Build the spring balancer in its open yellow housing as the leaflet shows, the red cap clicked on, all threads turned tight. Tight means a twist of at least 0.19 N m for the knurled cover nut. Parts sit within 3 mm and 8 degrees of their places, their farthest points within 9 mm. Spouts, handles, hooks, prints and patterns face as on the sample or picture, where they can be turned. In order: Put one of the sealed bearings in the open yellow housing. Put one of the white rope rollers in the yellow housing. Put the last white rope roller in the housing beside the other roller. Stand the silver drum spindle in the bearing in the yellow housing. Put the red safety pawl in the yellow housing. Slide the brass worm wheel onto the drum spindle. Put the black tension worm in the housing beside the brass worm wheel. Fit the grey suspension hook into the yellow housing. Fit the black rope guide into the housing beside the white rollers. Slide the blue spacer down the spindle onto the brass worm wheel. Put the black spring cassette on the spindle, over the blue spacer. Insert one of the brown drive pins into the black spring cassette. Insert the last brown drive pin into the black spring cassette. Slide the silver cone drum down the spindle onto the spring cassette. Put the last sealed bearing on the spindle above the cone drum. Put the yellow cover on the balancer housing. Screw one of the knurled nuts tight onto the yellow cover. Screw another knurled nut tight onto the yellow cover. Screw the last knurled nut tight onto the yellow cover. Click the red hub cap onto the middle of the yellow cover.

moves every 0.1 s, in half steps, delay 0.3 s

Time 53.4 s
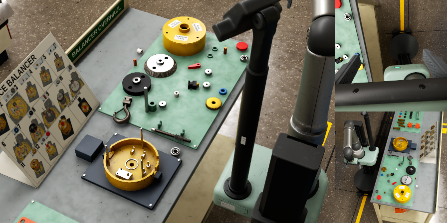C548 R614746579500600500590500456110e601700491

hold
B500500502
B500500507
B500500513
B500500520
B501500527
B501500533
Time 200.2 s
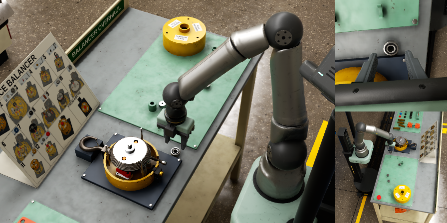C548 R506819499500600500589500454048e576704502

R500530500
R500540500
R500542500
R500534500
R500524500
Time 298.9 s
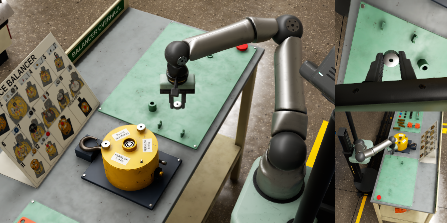C548 R506802524500600501400500495026e591745554

R449468388499440502500e394494465
R449468388499440502500e393496458
R450474391500442500500e395498450
R452482396500446500500e402502447
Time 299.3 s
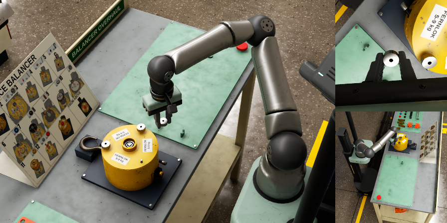C548 R494795499501600501413501451026e568742550

R462492415499456502500
R475506445499472502500
R488510475500486500500
R495506493498494499500
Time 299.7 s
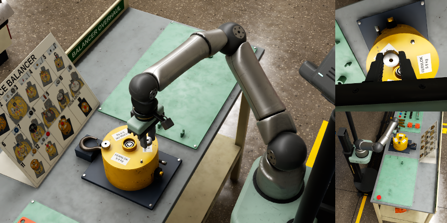C548 R483789475501600501442501418026e545742539

hold
hold
hold
R503514499
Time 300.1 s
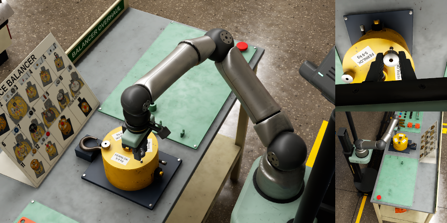C548 R480790467500600501455501411026e538743535

R503526499
R500528500
R500522500
R500518500
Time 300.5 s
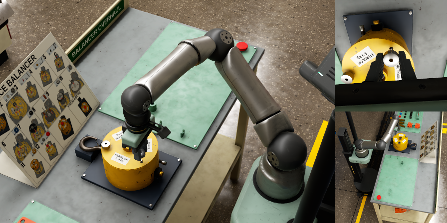C548 R480791467500600500455500411026e538743535

R500516500
hold
R503504499500500500500
hold
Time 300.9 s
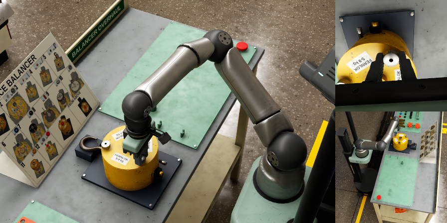C548 R480797467500600500455500411026e537745536

hold
R503504499500524500500e503496499
R503504499500550500500
R501504498500578500500
R501504498500600500500e525454479
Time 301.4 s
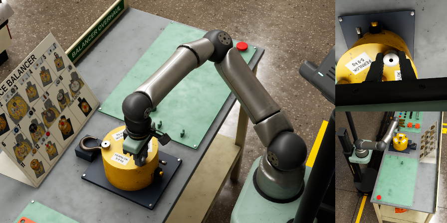C548 R480797467500600500453500412026e537745536

R501504498500608500500
R501504498500610500500
R501504498500612500500e528446465
R501504498500612500500
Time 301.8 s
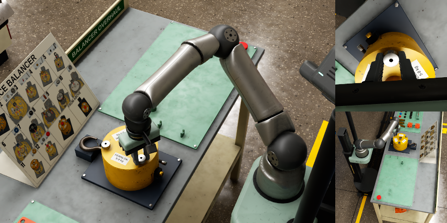C548 R480797467500600500410500457026e541738533

R500504500500612500500
R500504500500612500500
R500504500500612500500
R500504500500612500500
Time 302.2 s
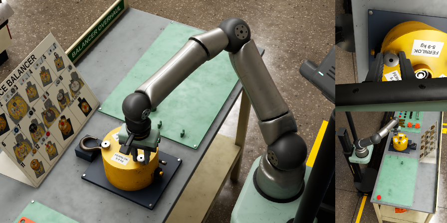C548 R480797467500600500408500538026e547726526

R500504500500612500500
R500504500500612500500
R500504500500612500500
R500504500500612500500
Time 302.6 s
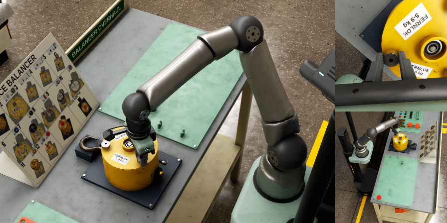C548 R480797467500600500467500594026e553716514

R500504500500612500500
R500504500500612500500e509488466
R501504503500612500500e505496487
R501504503500612500500e502500496
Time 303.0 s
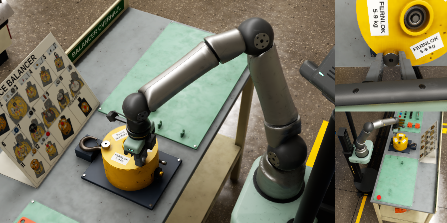C548 R480798467500600500549500587026e558708502

R502504501500612500500e500500500
R502504501500612500500e500500500
R502504501500612500500e499500502
R502504501500612500500
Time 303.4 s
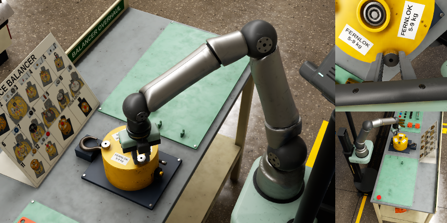C548 R480798467500600500598500522026e559707497

R502504501500612500500
R502504501500604500500
R502504501500566500500
R502504501500524500500
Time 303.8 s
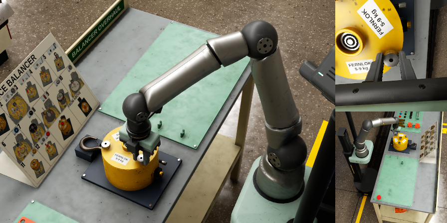C548 R480798467500600500581500441026e559706496

hold
hold
R500500500
hold
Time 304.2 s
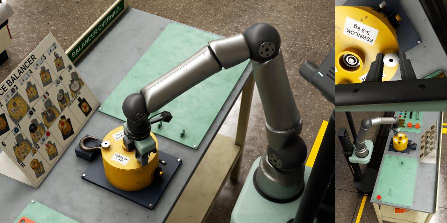C548 R480798467500600500552500415026e560705492

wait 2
R502502501500478500511
R502504501500450500500
R502502501500422500500
R500500500500402500500
R500500500500394500500e490516540
R497500501500390500500
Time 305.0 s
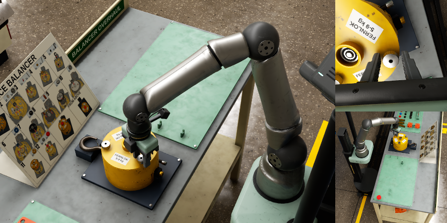C548 R480798467500600500573500431037e560706494

R500498500500390500500
R499498502500390500500
R500500500500390500500
R500500500500392500500
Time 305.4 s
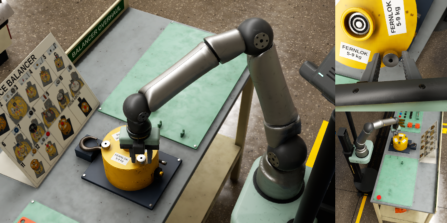C548 R480798467500600500600500506037e558709503

R500500500500392500500
R500500500501392498500
R500500500501390498500e467552553
R500500500500390500500
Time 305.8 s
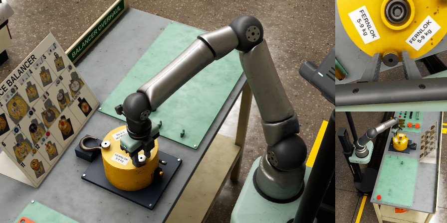C548 R480797467499600500563501578037e554716515

R500502500500390500500
R501502498500390500500e468556537
R498500499500390500500
R499500502500392500500e469556528
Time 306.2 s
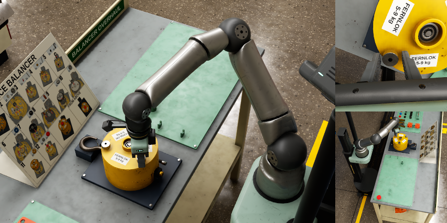C548 R480797467500600500484500599037e548727526

R501500498500392500500
R500502500501390498500e469554520
R500500500501390498500
R500500500500390500500e486526508
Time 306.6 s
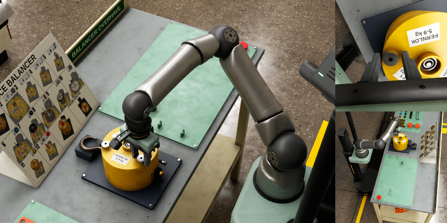C548 R480797467500600500416500554037e541739534

R500500500499392502500e499502502
R500500500500390500500e499502502
R500500500500390500500e500500500
R500500500500390500500e499504502
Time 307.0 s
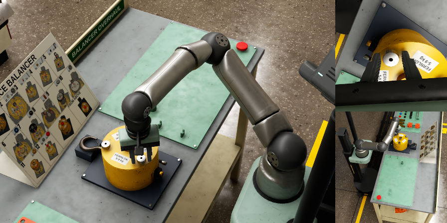C548 R480797467500600500404500474037e536748537

R502500501500392500500e499502502
R500502500500390500500e504494497
R500500500500390500500e502500501
R500500500500398500500e500500500
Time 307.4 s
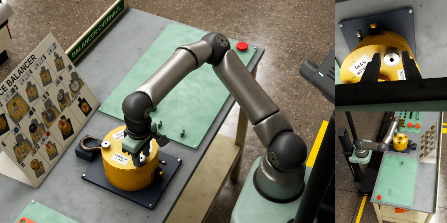C548 R480797467500600500455500411037e536749538

R498500499500436500500
hold
R500500500
R500500500500500500500
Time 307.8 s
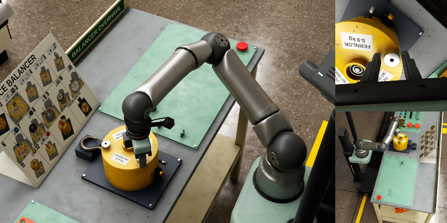C548 R480798467500600500530500404037e536749537

R500500500
hold
R500500500500504500463
R500500500500524500500
R500500500500548500500
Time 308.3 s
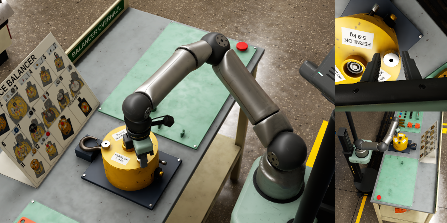C548 R480797467500600501534501406037e535749537

R499500502500576500500
R501500503500598500500
R501500503500608500500e529450480
R501500503500610500500
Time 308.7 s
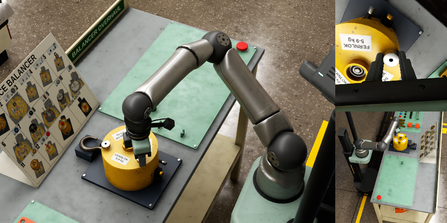C548 R480797467500600500515500401026e537746536

R500500500500610500500
R502500501500612500500
R501500503500610500500e528450461
R501500503502608501500
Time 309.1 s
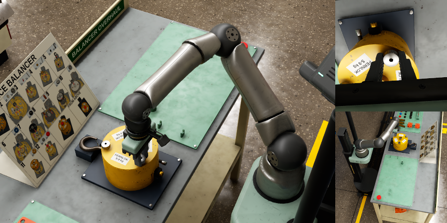C548 R480798467500600500441500419026e543735532

R501500503502610501500
R502500501500610500500
R502500501500610500500
R502500501501610498500
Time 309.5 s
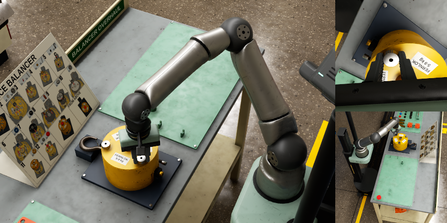C548 R480798467500600500401500490026e549723523

R502500501501610498500
R502502501500610500500
R502502501501610498500
R502502501501610498500
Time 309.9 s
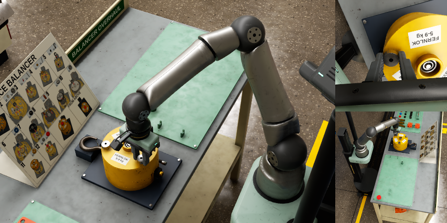C548 R480798467500600499426501567026e555714511

R501500503500608500500e508486468
R501500503500610500500e503494486
R499500502500610500500e500498491
R500500500500610500500e499500497
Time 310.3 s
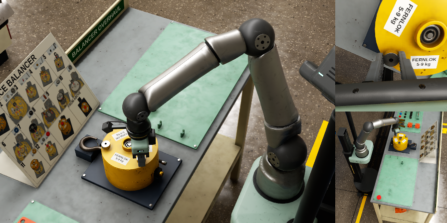C548 R480798467500600499501501600026e558708499

R500500500500610500500e500500500
R499500502500610500500e499500502
R501500503500610500500e498502504
R501502503500610500500e499500502
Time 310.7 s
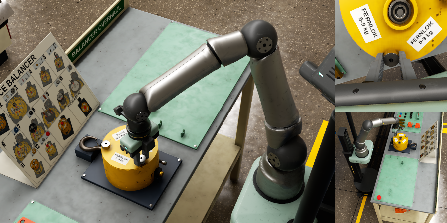C548 R480798467499600500575500566026e559707497

R499502502500610500500
R499502502500608500500
R499502502500610500500e506494476
R499502502500602500500e503498490
